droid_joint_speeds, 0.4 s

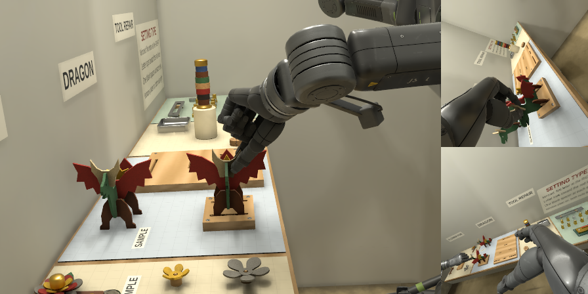R joints 104 41 -34 144 85 -90 138, 292 -30 368, 9 89 -45, 99 -14 -8, 96, tips 15 -12 123, 21 106 124, 4 106 125, -13 107 122, -28 104 102. L joints 101 94 -95 74 145 -69 -115, 442 567 99, 57 -3 -82, -25 95 -21, 0, tips 18 -36 124, 21 -56 126, 6 -45 62, -10 -43 56, -22 -42 51. Torso joints 217. Base. Camera 301 1262 325, 22 -94 -28, -98 -21 -6

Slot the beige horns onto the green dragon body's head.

[0.00, 0.00, 0.00, 0.00, 0.00, 0.00, 0.00, 0.00, 0.000, 0.000, 0.000, 0.000, 0.000, 0.000, 0.000, 0.000, 0.000, 0.000, 0.000, 0.000, 0.000, 0.000, 0.000, 0.03, 0.00, 0.08, -0.01, -0.07, -0.08, 0.11, 0.89, -0.005, 0.010, 0.000, -0.011, -0.014, -0.001, 0.000, 0.002, 0.023, 0.001, 0.003, 0.016, 0.001, 0.004, 0.015, 0.000, 0.000, 0.000, 0.000]
